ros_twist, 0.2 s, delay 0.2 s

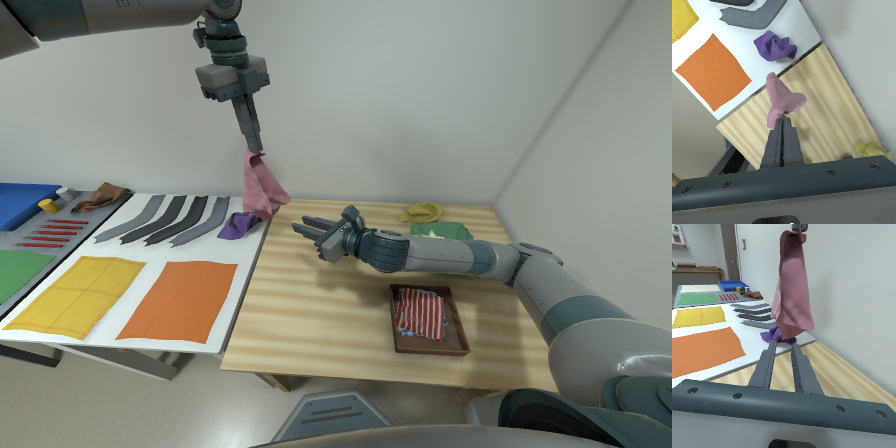R 557 35 218, 66 68 -32, 71 -71 -5, 26. L 655 125 397, 0 0 -100, 79 -61 0, 2. Base. Camera 136 -9 660, 68 -8 -73, -11 -99 0

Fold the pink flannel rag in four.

right_twist: {linear: {x: 0.015, y: 0.073, z: 0.010}, angular: {x: 0.17, y: -0.09, z: -0.03}}
right_gripper: {position: 0.026}
left_twist: {linear: {x: 0.000, y: 0.000, z: 0.000}, angular: {x: 0.00, y: 0.00, z: 0.00}}
left_gripper: {position: 0.003}
cmd_vel: {linear: {x: 0.000, y: 0.000}, angular: {z: 0.00}}
